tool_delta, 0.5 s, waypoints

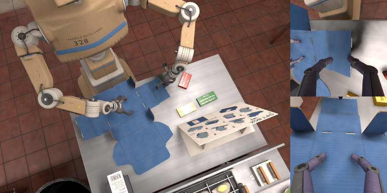R -82 1243 360, 51 81 28, 48 0 -88, 65, tips 0 -41 146, 0 41 147. L 115 1218 469, -36 91 -20, 80 41 44, 38, tips 0 31 147, 0 -23 146. Base. Camera 2081, 1 95 32, 100 -1 0

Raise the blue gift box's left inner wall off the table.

R493497509500499500511t500499501i500510501 L500455478501500500485t500484496i500500500 B500500500
